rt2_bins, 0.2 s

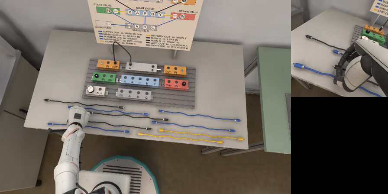R 456 257 14, -3 34 -94, 100 -2 -4, 0, tips 24 53 154, 26 80 156, 9 64 87, -15 62 78, -32 60 71. Base. Camera 220 -192 1230, 32 3 -95, 10 -100 0

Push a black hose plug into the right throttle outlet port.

0 128 128 133 132 128 128 255 128 128 128 128 128 128 128 128 128 128 128 128 128 128 128 128 128 128
